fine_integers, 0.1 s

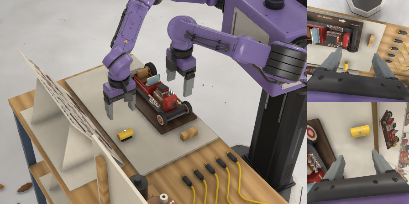R 580 -41 868, -1 -1 -100, 99 13 -1, 72. L 405 35 977, 0 -1 -100, -13 99 -1, 80. Base. Camera 969 1025 1914, -32 -67 -67, -90 43 0
58023,-4097,86776,20754,23539,-220,7167,40481,3535,97672,-2038,31316,-139,8035,0,0,0

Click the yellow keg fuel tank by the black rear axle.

58822,1234,85560,20739,23549,-81,7167,40009,6152,97558,-2044,31374,25,8035,3,1,0
